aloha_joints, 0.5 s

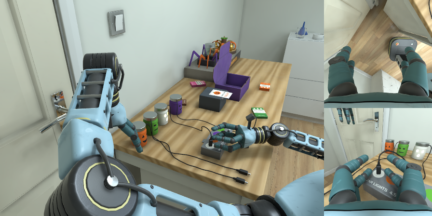R joints 51 36 -60 104 -54 26 -154, 491 79 74, 18 98 -2, 98 -18 2, 39, tips 18 -28 131, 19 27 131, -19 24 131, -19 -22 131. L joints 11 125 5 96 -53 102 -82, 363 439 192, 0 0 -100, 0 -100 0, 112, tips 19 66 131, 19 -66 131, -19 -66 131, -19 66 131. Torso joints 483. Base. Camera -151 411 576, 86 -18 -47, -21 -98 -2
[0.196, 2.182, 0.095, 1.680, -0.924, 1.779, -1.423, 1.00, 0.019, 0.066, 0.131, 0.019, -0.066, 0.131, -0.019, -0.066, 0.131, -0.019, 0.066, 0.131, 0.896, 0.628, -1.052, 1.810, -0.949, 0.446, -2.684, 0.35, 0.018, -0.028, 0.131, 0.019, 0.027, 0.131, -0.019, 0.024, 0.131, -0.019, -0.022, 0.131, 0.483, 0.000, 0.000, 0.000]

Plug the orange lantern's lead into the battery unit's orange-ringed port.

[0.197, 2.181, 0.094, 1.680, -0.925, 1.779, -1.423, 1.00, 0.019, 0.066, 0.131, 0.019, -0.066, 0.131, -0.019, -0.066, 0.131, -0.019, 0.066, 0.131, 1.323, 0.819, -1.250, 1.939, -1.095, 0.714, -2.132, 0.43, 0.018, -0.032, 0.131, 0.019, 0.033, 0.131, -0.019, 0.032, 0.131, -0.019, -0.032, 0.131, 0.484, 0.000, 0.000, 0.000]
